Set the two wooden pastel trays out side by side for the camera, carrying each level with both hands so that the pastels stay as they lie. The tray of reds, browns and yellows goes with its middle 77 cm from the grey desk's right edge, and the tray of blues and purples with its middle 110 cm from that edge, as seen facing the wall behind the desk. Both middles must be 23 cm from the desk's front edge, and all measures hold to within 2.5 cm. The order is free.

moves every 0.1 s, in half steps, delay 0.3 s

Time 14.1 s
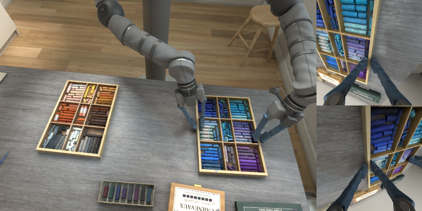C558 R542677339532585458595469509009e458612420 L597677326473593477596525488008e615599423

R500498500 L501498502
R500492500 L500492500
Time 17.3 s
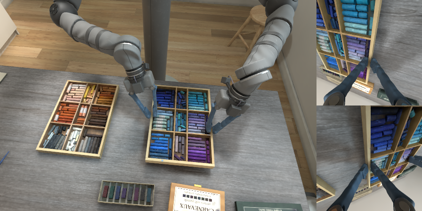C558 R493669346530585457595469505009e409617427 L547670332472593477596525485008e608601418

R462524507e475506520 L463522504
R480530503e488510514 L480530503
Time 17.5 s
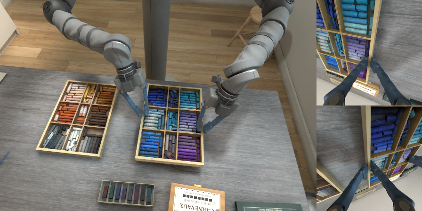C558 R486669348530585457595469505009e403617430 L540670333472593477596524484008e605601416

R491530502e497510510 L491530502
R496526501e501508507 L496526501
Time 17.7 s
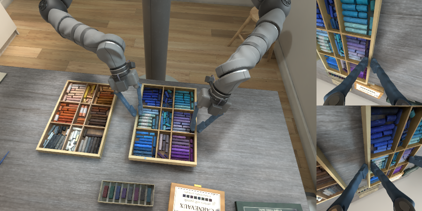C558 R482672348530585457595469505009e400617432 L536672333472593478596525484008e602603415

R498518501e501506504 L498516501
R500510503e500504503 L501510502
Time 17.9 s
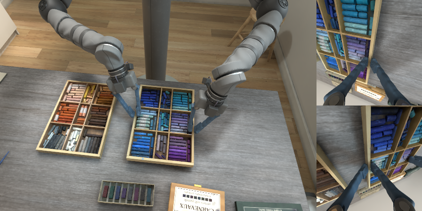C558 R481675348530585457595469505009e400618433 L535675333472593477596525484008e601604415

R500504503e498502501
Re498500501
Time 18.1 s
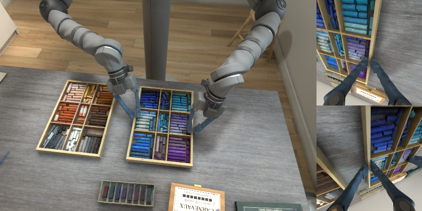C558 R481676348530585457595469505009e400619433 L535676333472593477596525484008e601605416

hold
hold
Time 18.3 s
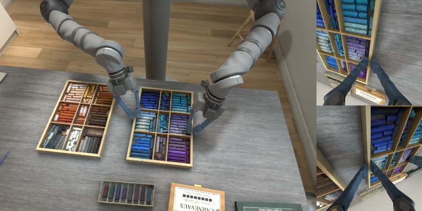C558 R481677348530585457595469505009e400619433 L535677333472593477596525484008e600605416

R500502500500500500519 L500502500500502500521
hold
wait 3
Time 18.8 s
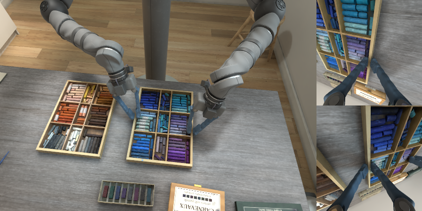C558 R481677348530585457595469504009e400619433 L535677333472593477596525484008e600605416

hold
R500490500 L500490500
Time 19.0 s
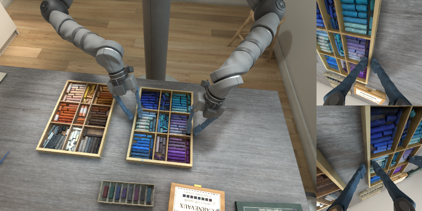C558 R481677348530585457595469504028e400619433 L535677333472593478596524483029e600605416

R500470500 L500470500
R501438504 L500438503
R502406512 L502406512
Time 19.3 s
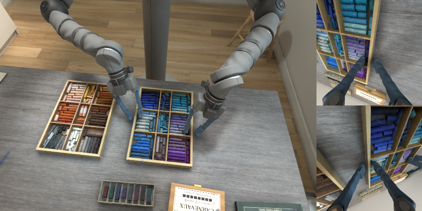C558 R481677348530585457595469505028e400619433 L535677333472593478595525483029e600605416

R502382524 L502382524
R504368540 L502368542
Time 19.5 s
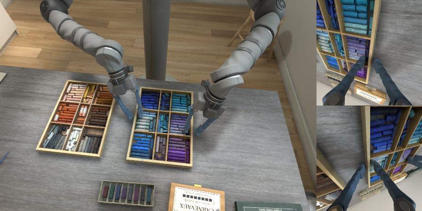C558 R481673349530585457595469504028e399618433 L535673333472593478595525483029e601603415

R503376549 L504376550
R503396549 L504396550
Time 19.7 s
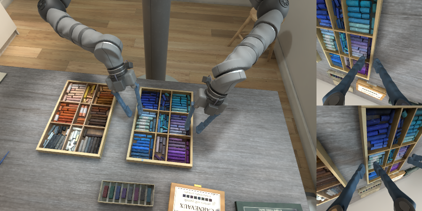C558 R481664350530585457595469505028e397615432 L535664334472593477595525483029e604600415

R502428537 L504428537
R500460523 L502460522
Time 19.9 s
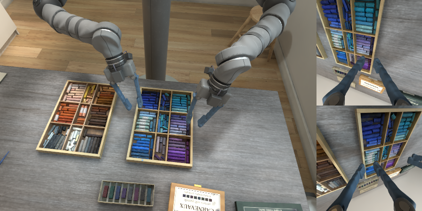C558 R481654354530585456595469505028e395611430 L535654338472593477595525483029e609595416

R502482512
hold
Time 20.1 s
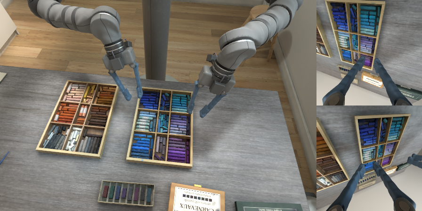C558 R481648356530585456595469505028e393608430 L535648341472593477595524483029e612592417

L500498503
hold
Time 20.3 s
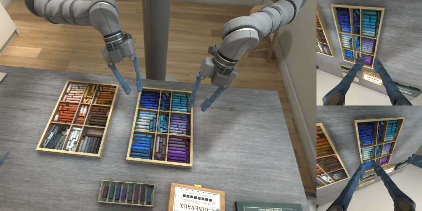C558 R481645358530585457595469504028e392607429 L536645343472593477595524483029e613591417

hold
hold
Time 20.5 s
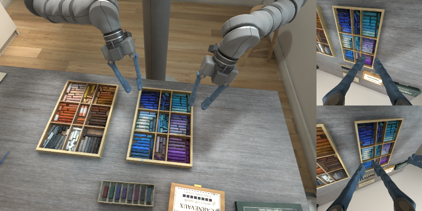C558 R481644359530585457595469504028e392607429 L536645343472593478595525483029e613591417

hold
hold
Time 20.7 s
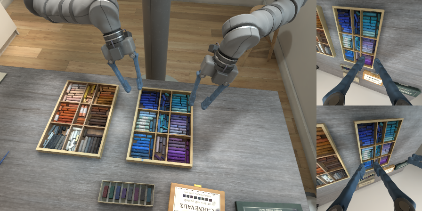C558 R481644359530585457595469504028e392607429 L536645343472593478595525483029e613591417

hold
hold
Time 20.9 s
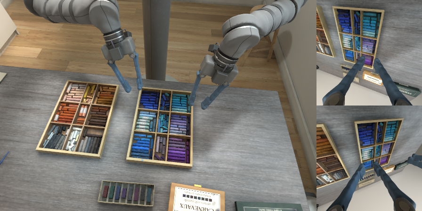C558 R481644359530585457595469504028e392607429 L536645343472593478595525483029e613591417

hold
hold
